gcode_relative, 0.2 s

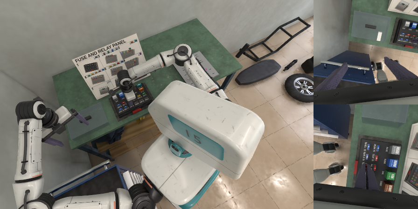R 495 -36 917, 3 9 -100, 95 -32 0, 4. L 468 283 1116, 0 0 -100, 0 -100 0, 128. Base. Camera 25 133 1822, 34 -27 -90, -71 -70 -5

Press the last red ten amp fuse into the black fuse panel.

T1 G91 G1 X0.1 Y0.5 Z0.3 A0.0 B0.0 C0.0 S0.0
